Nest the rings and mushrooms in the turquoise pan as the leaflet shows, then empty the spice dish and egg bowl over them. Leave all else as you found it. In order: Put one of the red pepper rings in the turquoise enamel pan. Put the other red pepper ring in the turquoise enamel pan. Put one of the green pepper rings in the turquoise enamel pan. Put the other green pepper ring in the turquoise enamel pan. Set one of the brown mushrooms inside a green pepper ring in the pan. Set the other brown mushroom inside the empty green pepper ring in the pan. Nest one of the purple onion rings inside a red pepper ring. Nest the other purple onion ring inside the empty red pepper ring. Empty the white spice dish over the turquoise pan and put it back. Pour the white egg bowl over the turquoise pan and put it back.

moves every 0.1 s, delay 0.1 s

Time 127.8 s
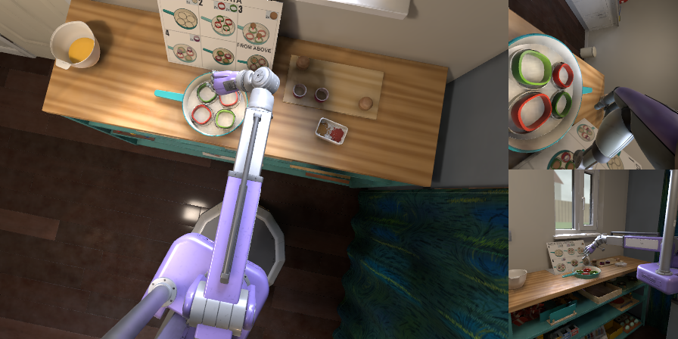C585 R468741351475574562407500463052t515499622i516596621m506536587r491531578l482532570e500701307

R554499511501517500500
R553499512500516499500
R553499515500516499500
R552499517501516499500
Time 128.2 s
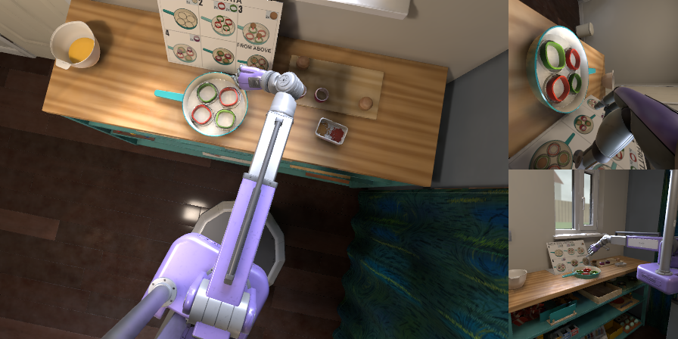C585 R490741356490574567401499485052t515499622i516596621m506536587r491532578l482532570e515701305

R551499519501516500500
R550499520500515500500
R550499522500515499500
R549499524501515499500
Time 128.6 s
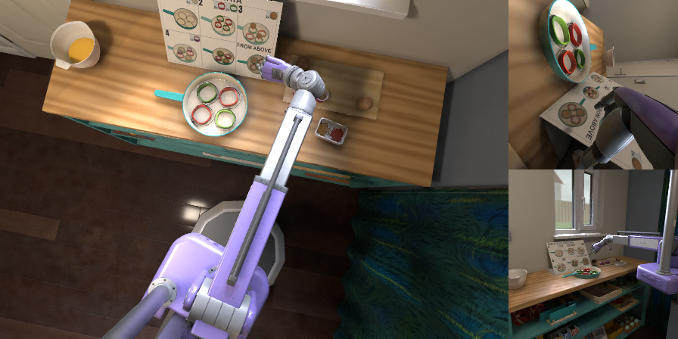C585 R512741364504574567400499507052t515499622i516596621m506536587r491532578l482532570e529701308

R549498525501515499500
R547500524501514499500
R538509519501512499500
R528520515500509500500
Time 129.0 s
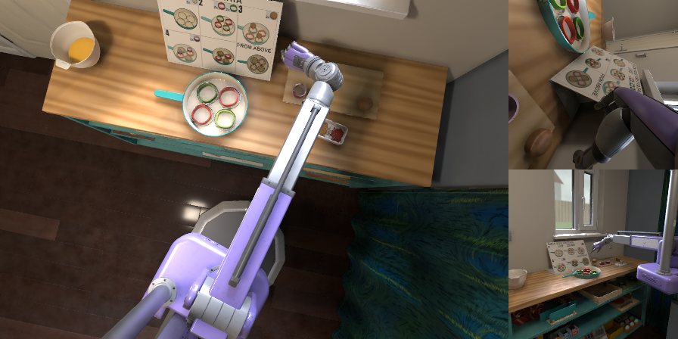C585 R533742374518574565404500528052t515499622i516596621m506536587r491532578l482532570e541701314

R515528509500505500500
R508532504501503499500
R503527500
R501520499
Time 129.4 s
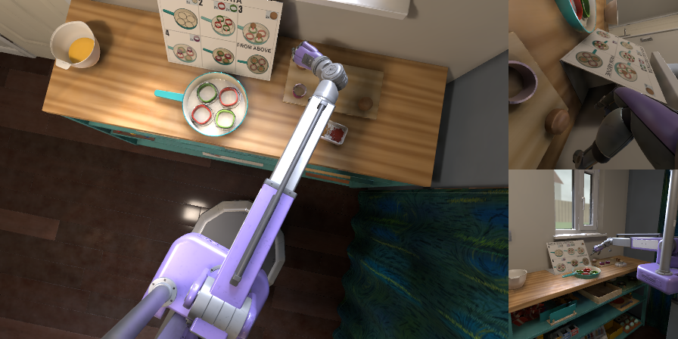C585 R542752379524574563407500536052t515499622i516596621m506536587r491532578l482532570e545710318

R500511499
hold
hold
hold
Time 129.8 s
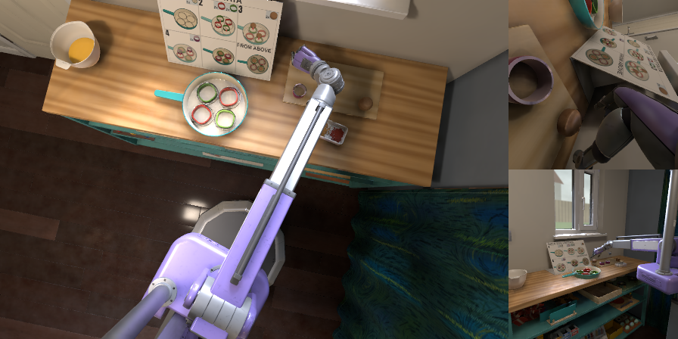C585 R542758379525573563407500536052t515499622i516596621m506536587r491532578l482532570e545716317

R500505498t500503500i499497501
R500512497t500507500i499493501
R501517497499500500500t500510500i500491502
R501518498t500511500i500490502
